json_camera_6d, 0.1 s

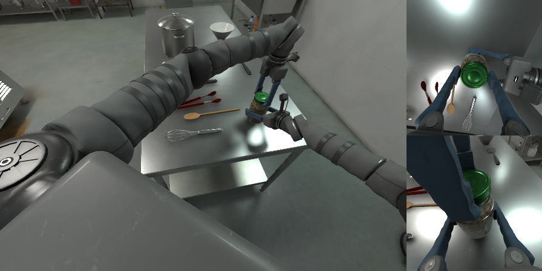R 261 -125 788, -30 -40 87, 94 -28 20, 82. L 264 -171 713, 0 59 81, 26 78 -57, 70. Camera 617, 0 -59 -81
{"right": {"position": [0.261, -0.125, 0.788], "rotation": [-0.160, -0.876, -0.455, 0.940, -0.276, 0.200], "gripper": 0.082}, "left": {"position": [0.264, -0.171, 0.713], "rotation": [0.966, -0.211, 0.147, 0.257, 0.782, -0.567], "gripper": 0.070}}

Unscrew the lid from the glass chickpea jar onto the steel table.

{"right": {"position": [0.262, -0.124, 0.788], "rotation": [-0.159, -0.876, -0.455, 0.941, -0.274, 0.200], "gripper": 0.073}, "left": {"position": [0.264, -0.173, 0.711], "rotation": [0.920, -0.321, 0.226, 0.392, 0.745, -0.540], "gripper": 0.060}}
